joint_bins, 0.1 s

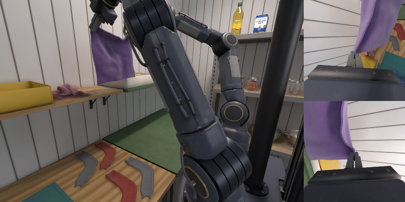R joints 4 17 49 66 -63 50 -58, 602 -118 718, 93 15 -32, 32 5 95, 3. L joints -25 31 27 35 -60 81 -65, 604 100 719, 80 0 -60, -60 0 -80, 3. Torso joints 591. Base. Camera 21 505 585, 55 -79 -27, -82 -57 1

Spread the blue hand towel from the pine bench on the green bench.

120 136 123 122 117 127 135 8 132 129 127 130 127 116 129 6 128 128 128 128
